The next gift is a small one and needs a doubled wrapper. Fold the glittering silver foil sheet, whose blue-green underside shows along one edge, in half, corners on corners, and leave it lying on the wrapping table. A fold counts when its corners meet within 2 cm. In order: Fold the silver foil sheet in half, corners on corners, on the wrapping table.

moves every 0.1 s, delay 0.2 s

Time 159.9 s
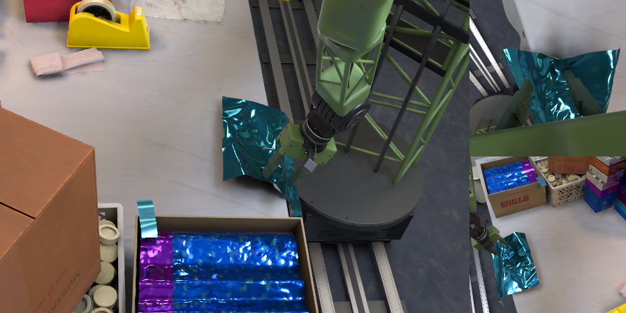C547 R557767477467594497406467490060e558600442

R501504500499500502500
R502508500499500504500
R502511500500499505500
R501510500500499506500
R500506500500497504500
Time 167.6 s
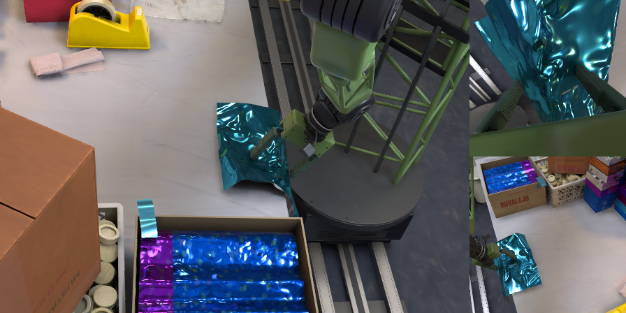C547 R556773492453588496412453502103e557619441

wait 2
R500501500500499501500
R499502500500499502500
R498502501501498503500
R497502501501498503500
R496502501501498502500
R496501501501498502500
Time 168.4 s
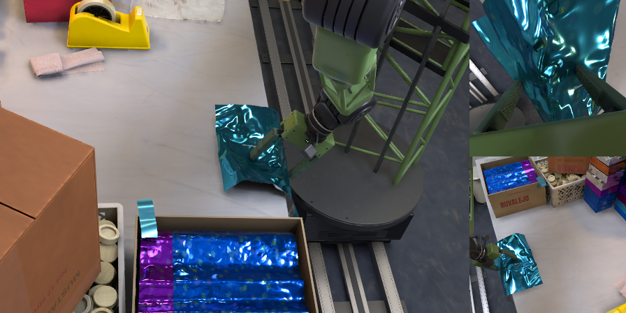C547 R555774493450587495413450499103e558621440

R495501501501498502500
R495501501501498502500
hold
hold
R500500500
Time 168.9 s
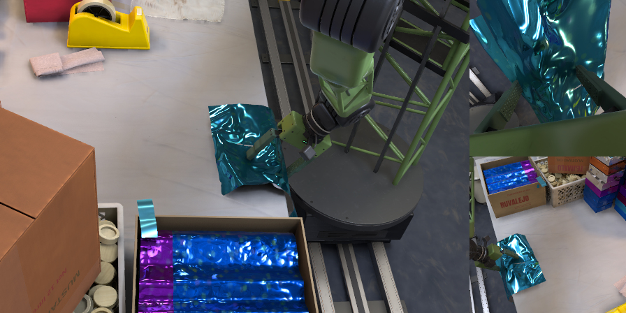C547 R553774493447585495415447495103e557623441

hold
hold
hold
R498501500500499504494
R496502500500499508500
R496503500500500510500
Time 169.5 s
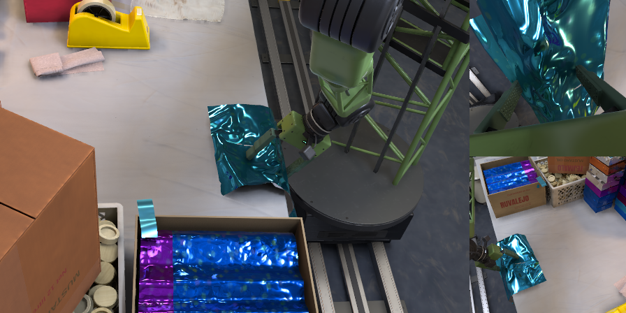C547 R553774493447585495415447495103e557623441

R496503500500500510500
R495504499500500511500
R493504499500500510500
R493503498500500508500
hold
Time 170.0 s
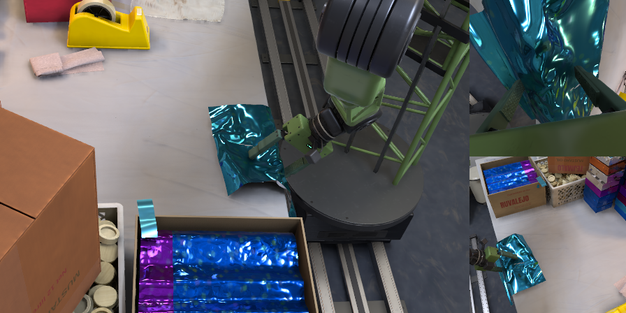C547 R553775493435576494424435495098e565632437

hold
hold
hold
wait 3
R495501500499500503500
R498500500500500501500
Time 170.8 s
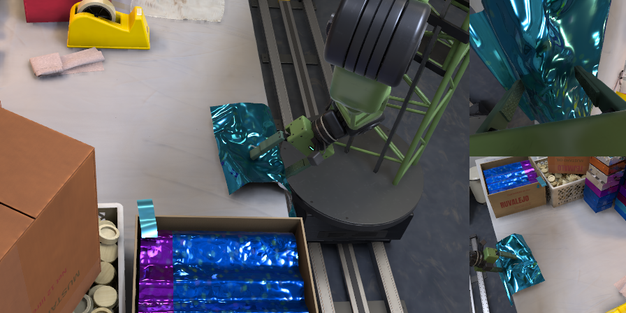C547 R553775493433574494426433494098e567634436

R499500500500501501500
hold
hold
hold
hold
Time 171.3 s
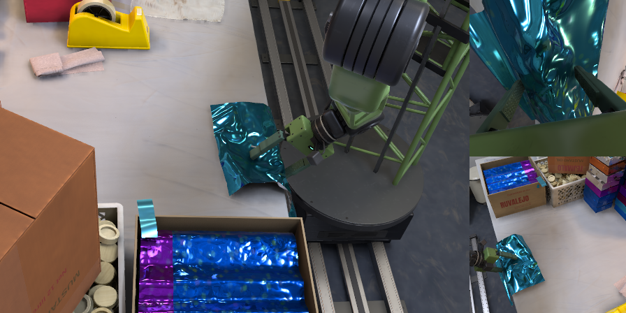C547 R553775493434575494425434494097e567634436

R501497500500500501490
R503495500500500501490
R503495499500500501490
R501497499499500501490
R501499500499500500490
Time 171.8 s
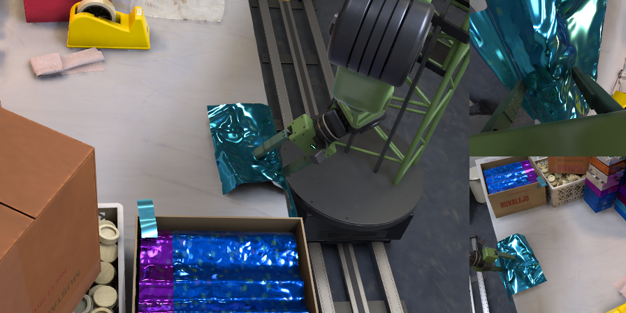C547 R554774493433574494426433494085e568633435

R500499500500500500490
R499500500500500501490
R498500500500500501490
hold
R496499499
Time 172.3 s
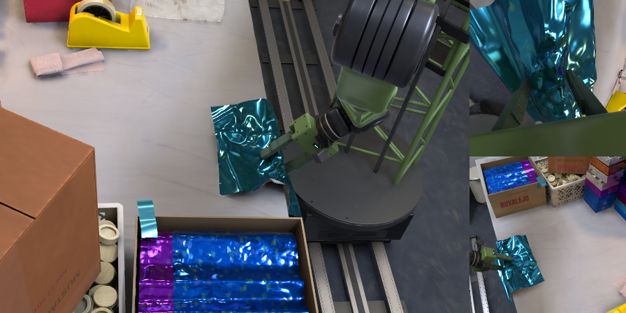C547 R555774493434574494426433494064e570633435

hold
hold
hold
hold
hold
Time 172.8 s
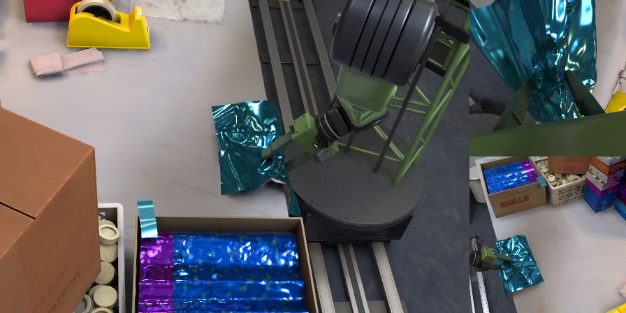C547 R555774493434575494425434494062e569633435

hold
R497499500500501498500
R499499500500501494500
R500499500500500492500
R501499500500500492500
hold
R501500500500500498500
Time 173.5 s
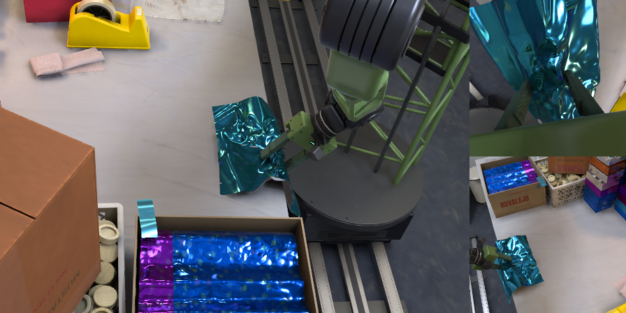C547 R555773494442581495419441494061e564628437

hold
hold
hold
hold
R500500500500500500490
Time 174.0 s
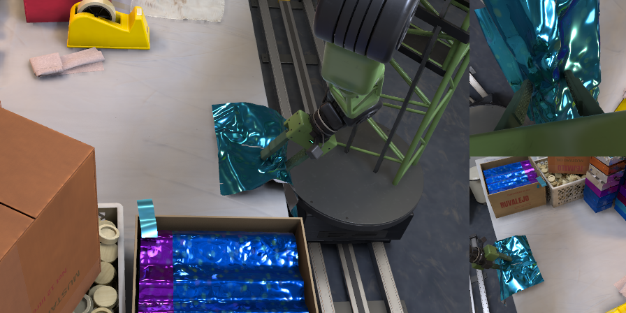C547 R556773494444583495418444494061e562625438

R500500500500500500490
R500500500500500500490
R500501500500500500494
hold
hold
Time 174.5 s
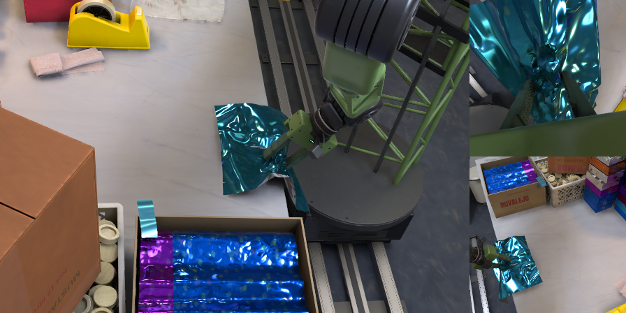C547 R556773494444582495418443494049e562625438

hold
R500501500
R500500500
hold
hold
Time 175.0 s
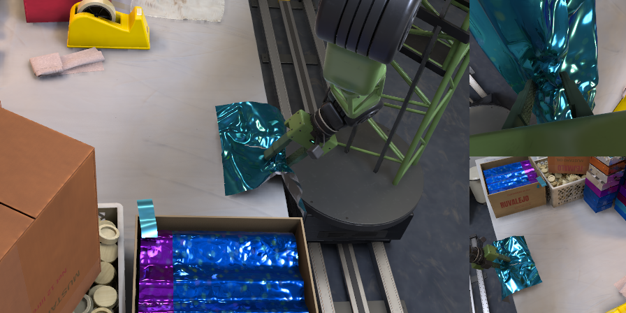C547 R556773494443582495418443494046e563625438

hold
hold
hold
hold
hold
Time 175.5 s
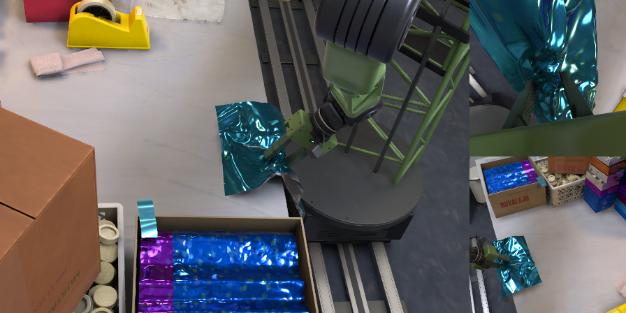C547 R556773494444583495418443494046e562625438

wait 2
R501497500500500499490
R502494500500500499490
R502490500500500499490
R503488500500500499490
R503487501
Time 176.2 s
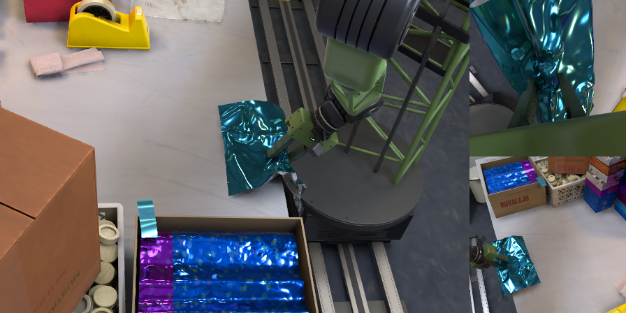C547 R556771494445583495417444494034e562623438

R503487500500500499497
R502492500500500499490
R501497500500500500505
R500500500500500500509
hold
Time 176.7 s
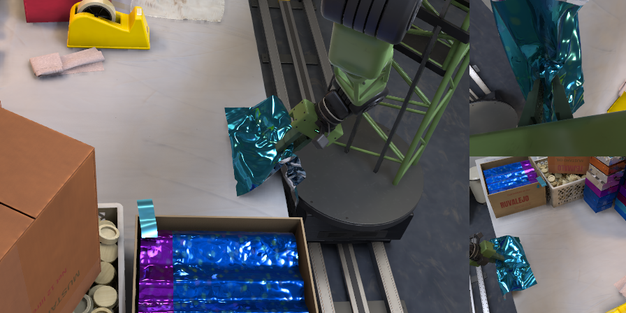C547 R557765494446584495416446494016e563617438

hold
hold
hold
hold
hold
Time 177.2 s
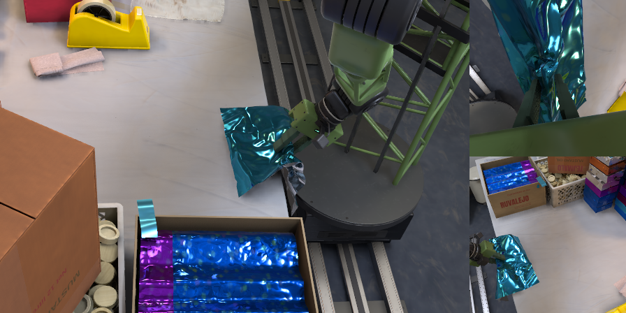C547 R557765494446584495416446494026e563617438

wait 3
R501497500500500500490
R501493500500500499490
R500489500500500498490
R499486500501500497492
R500485500501500497493
R501485500500500497500
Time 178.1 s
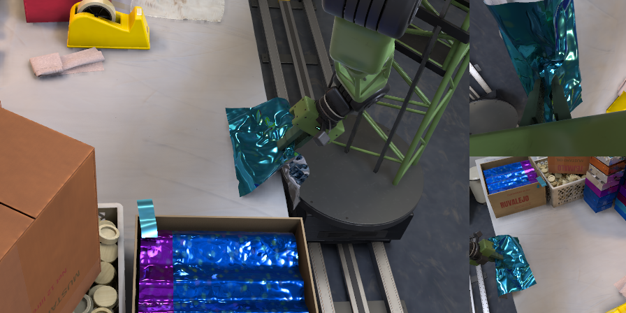C547 R558762494447585495415447493012e562611439

R500486500500500498495
R500488500500500498500
R500492500
R500497500
hold
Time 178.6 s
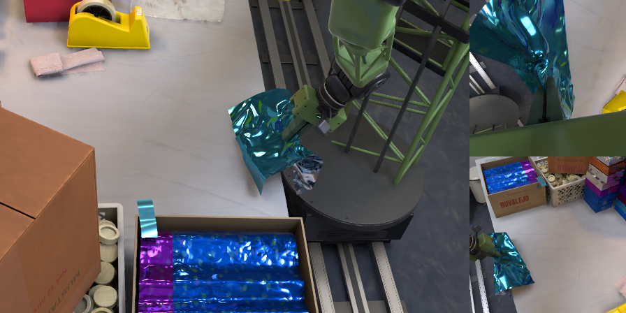C547 R558754494451587495413451493002e560602441

hold
hold
hold
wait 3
R500492500
R499484500500500499500
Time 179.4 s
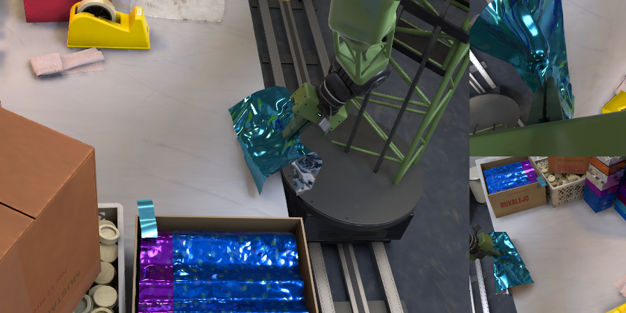C547 R558754494451587495413451493002e560602441

R498475501
R496471501
R494470501500501499500
R490471502
R482475502500500498500
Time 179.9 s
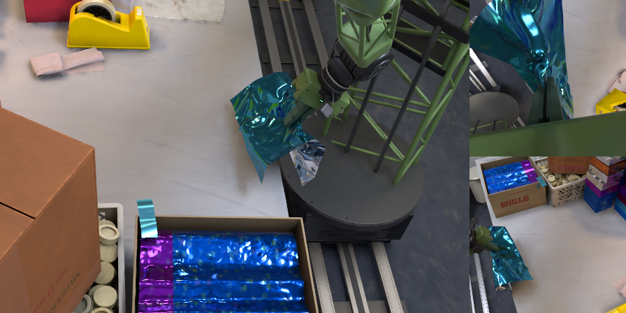C547 R556741494452588496412452494002e558586445

R477481501
R472487501
R470492501500500499500
R468496501
R468499501
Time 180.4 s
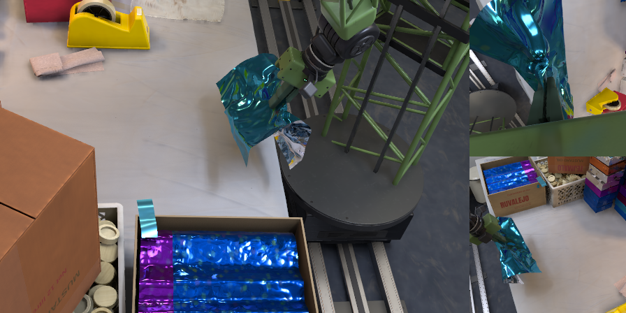C547 R545732494454589496411454493002e549572455

R468500500
R469500501
R468500501500500499500
R469500501
R469499502
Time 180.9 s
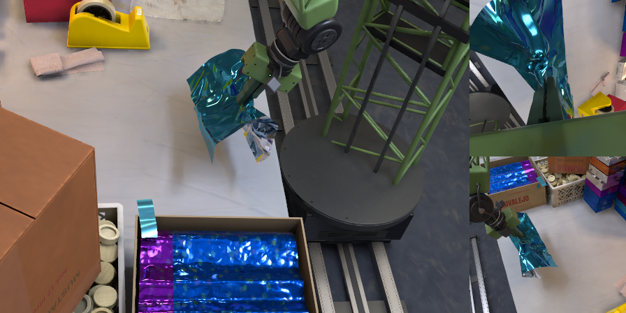C547 R528732494455589496411455493002e535566469

R470499501
R476500501
R483500501500500500500
R492500500
hold
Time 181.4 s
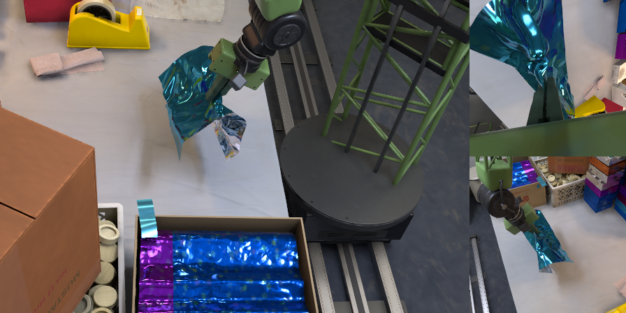C547 R513732494456590496411456493002e525562480

hold
hold
hold
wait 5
R492500500500500505500
R484500500500500510500
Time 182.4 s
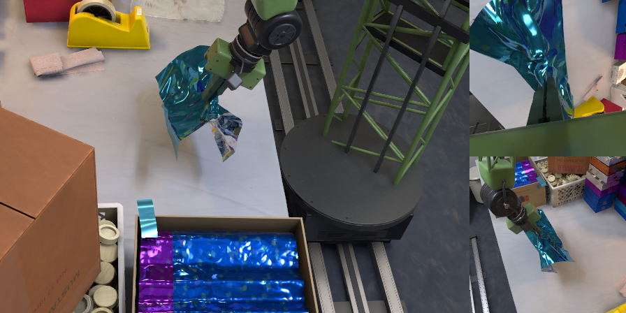C547 R512732494456590496411456493002e524562481

R479502500499500514500
R478502500499500517500
R480503499499500518500
R484504499499500519500
R487510500499500519500
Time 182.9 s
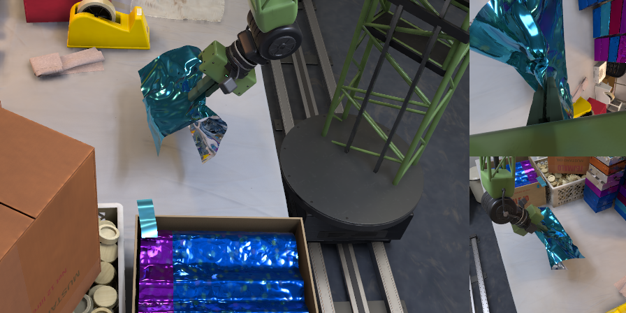C547 R503732494438578494422437494002e522569478

R490516500500500518500
R492520499500500516500
R495522499499500514500
R498519500499500511500
R499515501500500508500
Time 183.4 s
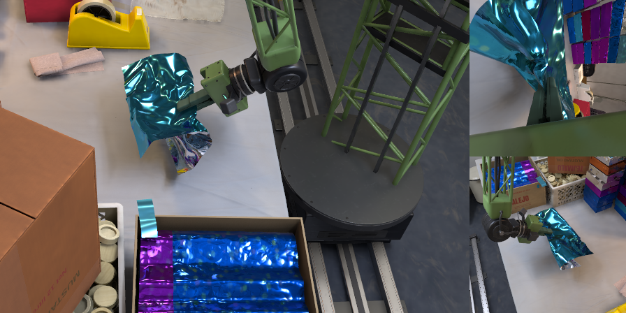C547 R497740493417555493445417496002e522593470

R500508501500500504500
hold
hold
hold
hold
hold
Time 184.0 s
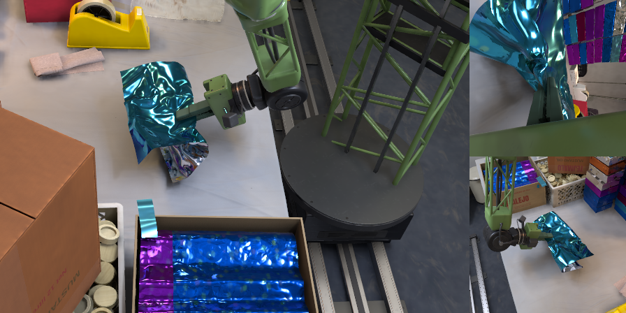C547 R496745493412547493453412497002e523608466

R500500500500500501500
hold
hold
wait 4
R503505500
R506511500
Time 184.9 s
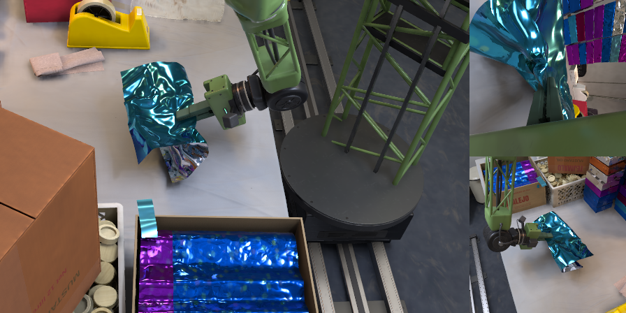C547 R496745493412546493454411497002e523608466

R508514500
R509512500
R512511501
R513511501
R512512501500500499500
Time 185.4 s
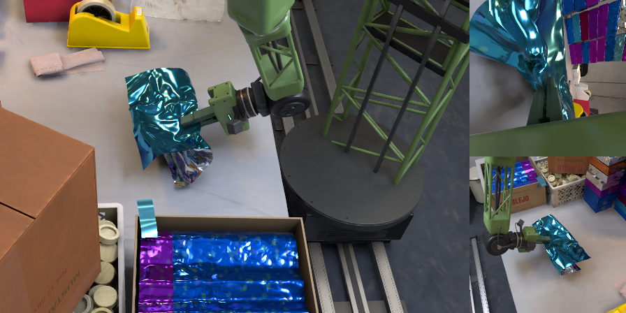C547 R499750494412546492454411497002e525614463

R511512501
R510512500500500499500
R510513500500500499500
R509514501500500498500
R508515501500500497500
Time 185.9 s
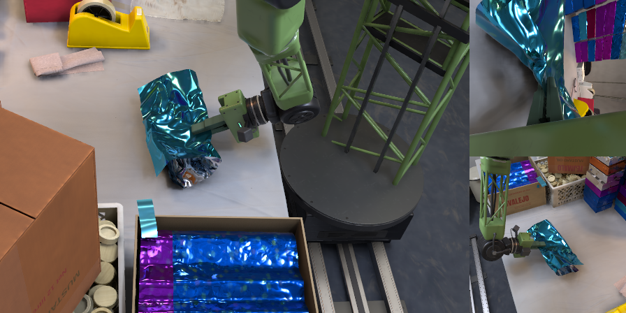C547 R506756494412547492453412497002e529622460

R506514500500500496500
R505512500500500496500
R503507500
hold
hold
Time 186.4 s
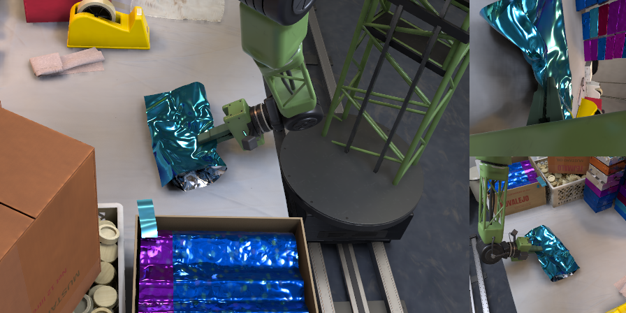C547 R510764495415552493448415497002e531628458

R500500501
hold
hold
hold
R500500500500500500524
hold
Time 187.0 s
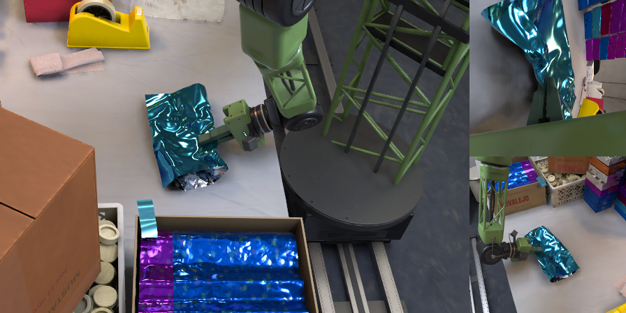C547 R510764495415552492448415497002e531628458

hold
hold
hold
R505498500
R512494500
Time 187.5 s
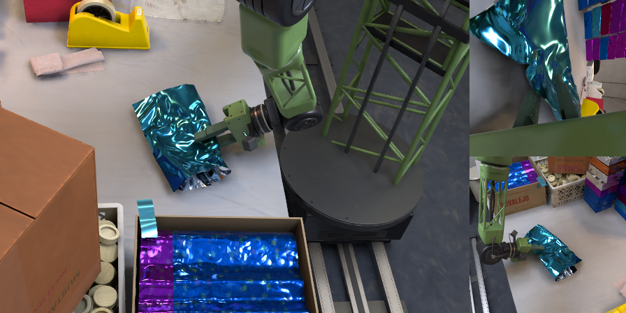C547 R510764495415552492448415497026e531628458

R518491501
R522491501
R524491501
R525491501
R524490502501500499500
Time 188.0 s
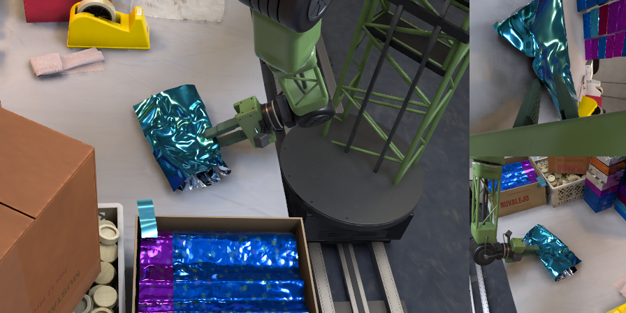C547 R517761495415553492447415497026e537627454

R522489502501500497500
R521486501500500495500
R519484500500500494500
R516484501500500495500
R512487501501501496500
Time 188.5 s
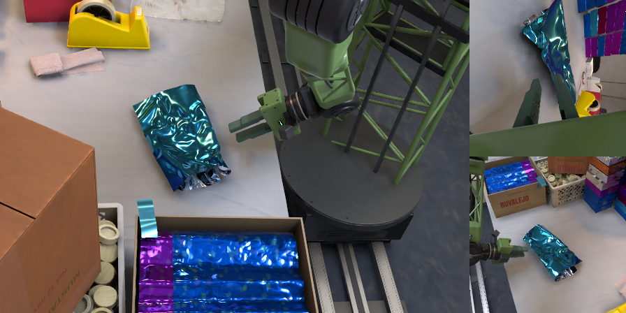C547 R529755496418556492444417496026e548624446

R507492500501500497500
hold
hold
hold
R499496507500499498540
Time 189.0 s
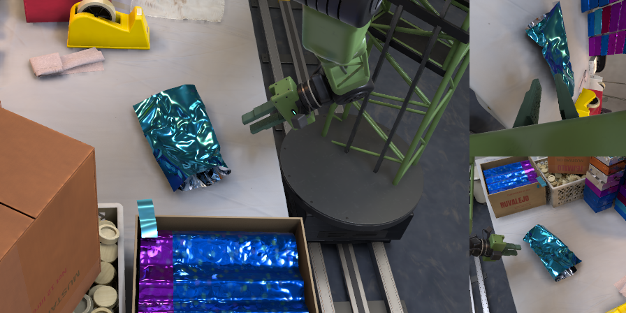C547 R535749497421561493439421495026e551616444

R497492515500497495540
R493488524501494492540
R490488530502492490540
R486491531502492489529
R484494528501492489500
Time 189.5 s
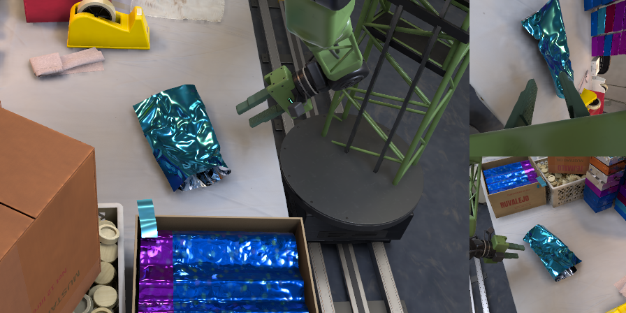C547 R533746503426566490434425491049e541612451

R482498525501492489500
R477502524502493489500
R471504523503494490500
R468506521503494490500
R467509518503493489500
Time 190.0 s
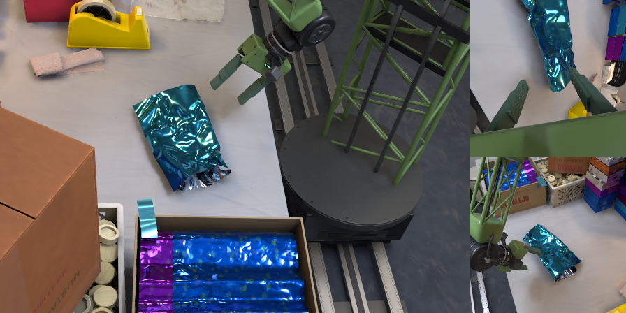C547 R522744518444581484422442477078e503597490

R470517512503493488500
R477524505503494488500
R486528500503496490500
R492527498503498493500
R495522497
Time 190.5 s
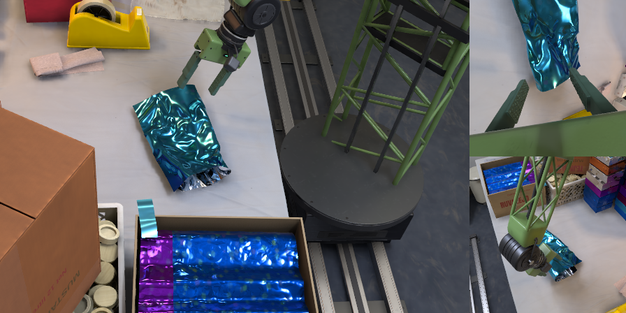C547 R508751524461591484416458465078e491588511

R497516498500500498500
R498512499
R498508499
R499505499501500500500
hold
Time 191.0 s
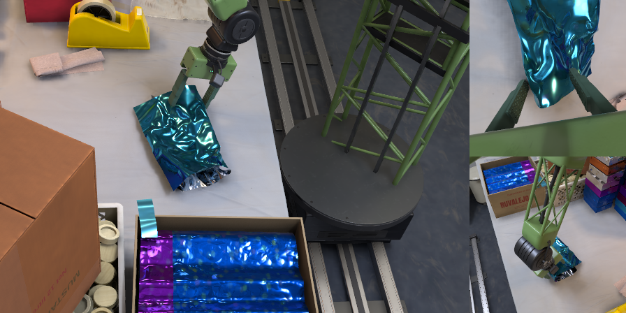C547 R505762523468594485414465463078e489595513

R500500500
hold
R500500500500500500476
R500503500
R500505500
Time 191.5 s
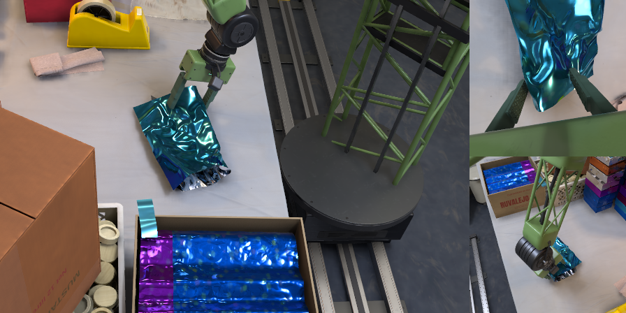C547 R504763523468594486414465463077e489596512

R500505500
R500503500
hold
hold
hold
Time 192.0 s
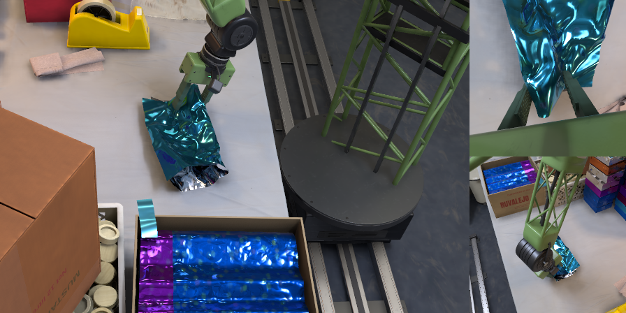C547 R504765523468594486414465463054e489598512

hold
hold
hold
R500501500497501506490
R500501500495501513490
R501501501494501516490
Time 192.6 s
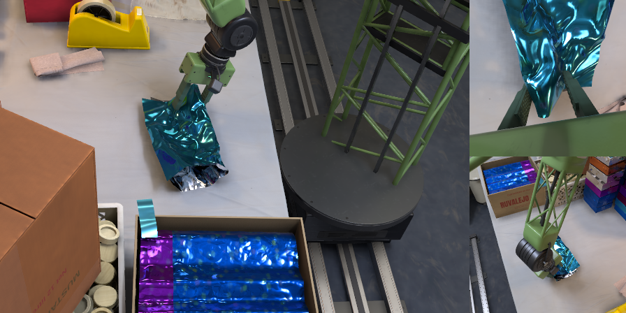C547 R504765523468594486414465463054e489598512

R500500501494501517490
R500499501493501517490
R500499500494500515492
R501500501496500510500
R500500500
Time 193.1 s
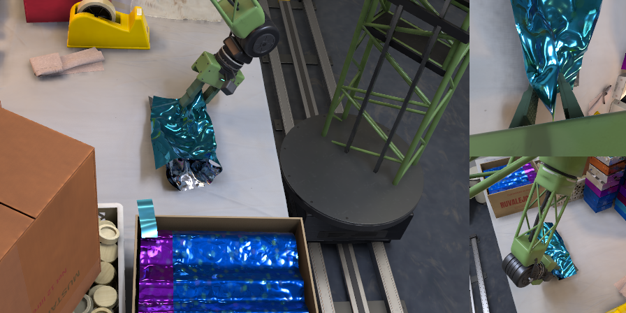C547 R504765523445580477426440470033e488615509

hold
R500500500
hold
hold
hold
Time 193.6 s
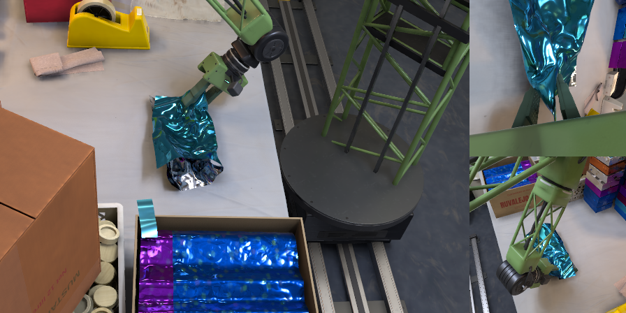C547 R505765523438574474431433472028e488622508

hold
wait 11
R500493500
R500488500
R500491500
hold
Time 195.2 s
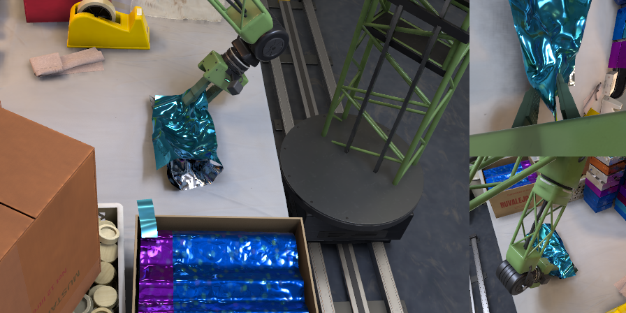C547 R505763523438574474431433472028e488621508

R500500500
hold
hold
hold
R500500500500500500534
hold
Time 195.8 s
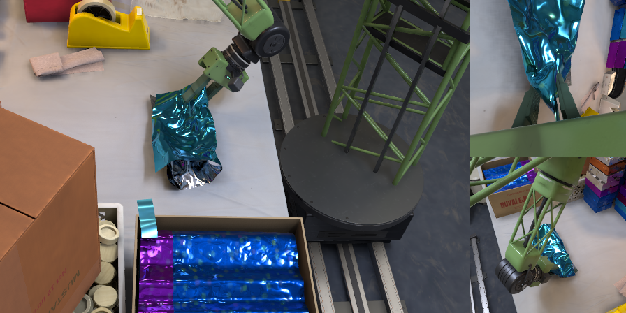C547 R505762523438574474431433472028e488619508

hold
hold
hold
hold
R501499500
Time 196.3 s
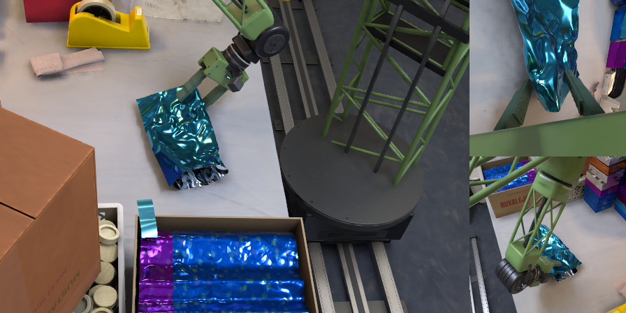C547 R505762523438574474431433472062e488619508

R504494501
R508487503501500499500
R513479505501501498500
R518473507501501497500
R521470506502501495500
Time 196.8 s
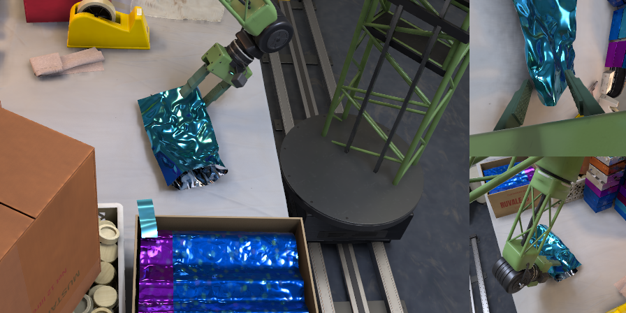C547 R507758524439575475431434472062e489617508

R521471501502502493500
R516477486503502492500
R510485472503502492500
R507491463503502492500
R505495461503502493500
